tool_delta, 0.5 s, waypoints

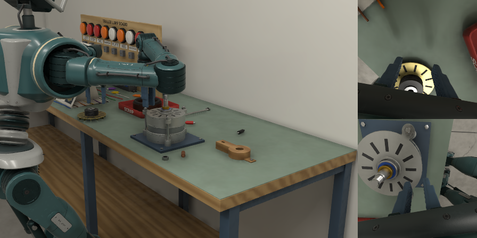R -105 416 1554, 1 100 0, -62 0 -79, 22. L -355 507 1931, 1 100 0, 99 -1 -16, 56. Base. Camera 1412, 0 29 96, 100 0 0

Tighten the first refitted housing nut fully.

R474482500500500379500 L500500500500500500500 B500500500
